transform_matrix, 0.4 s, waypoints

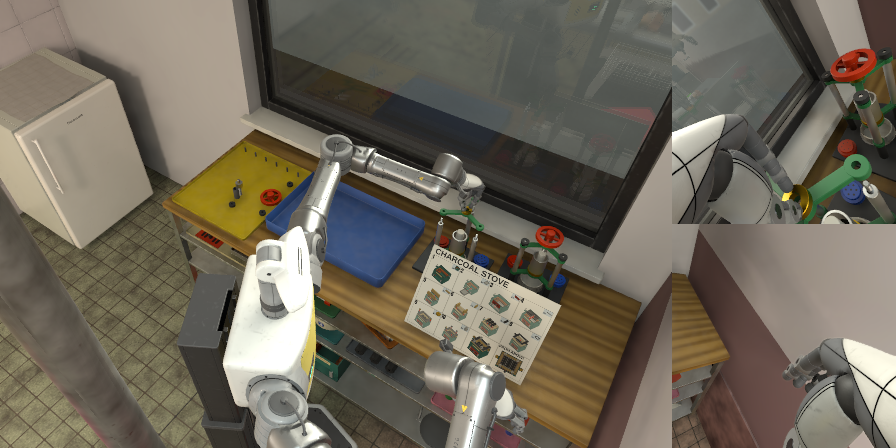R 534 -181 1254, 0 0 -100, 100 0 0, 104, tips 9 -10 133, 25 112 135, 6 113 135, -11 113 131. L 585 606 1099, 0 1 -100, -84 -54 -1, 5, tips 16 -35 134, 17 -63 136, 7 -49 68, -11 -46 60. Base. Camera 264 -698 2407, -6 67 -74, 100 8 -1
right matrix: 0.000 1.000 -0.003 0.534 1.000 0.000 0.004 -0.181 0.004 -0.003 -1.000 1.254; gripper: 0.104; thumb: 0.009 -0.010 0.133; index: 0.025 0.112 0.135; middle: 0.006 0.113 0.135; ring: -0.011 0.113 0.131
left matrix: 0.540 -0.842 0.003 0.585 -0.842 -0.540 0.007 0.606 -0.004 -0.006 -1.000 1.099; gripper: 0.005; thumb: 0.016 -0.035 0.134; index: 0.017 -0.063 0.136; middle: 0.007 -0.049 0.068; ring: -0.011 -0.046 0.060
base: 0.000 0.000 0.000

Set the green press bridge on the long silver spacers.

right matrix: 0.000 1.000 0.000 0.531 1.000 0.000 -0.002 -0.174 -0.002 0.000 -1.000 1.256; middle: 0.007 0.113 0.135
left matrix: 0.540 -0.842 0.009 0.581 -0.842 -0.540 0.000 0.612 0.004 -0.007 -1.000 1.098; gripper: 0.000; thumb: 0.019 -0.063 0.123; index: 0.022 -0.035 0.123
base: 0.000 0.000 -0.003
